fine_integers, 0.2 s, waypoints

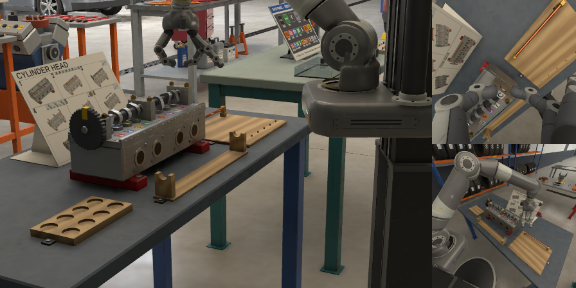R 513 -447 242, 5 1 -100, -98 -20 -5, 23, tips 0 -24 158, 30 124 158, 0 22 160, -30 124 158. Base. Camera 327 1646 614, 3 -96 -29, -100 -3 -1
51264,-44696,24242,-24017,19603,-440,2263,0,-2391,15813,3035,12379,15779,0,2201,16015,-3034,12373,15768,0,0,0

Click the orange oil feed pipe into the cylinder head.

50576,-45988,25030,-26870,14722,-571,2302,0,-2375,15819,3034,12473,15673,0,2275,16007,-3034,12399,15741,6,0,1
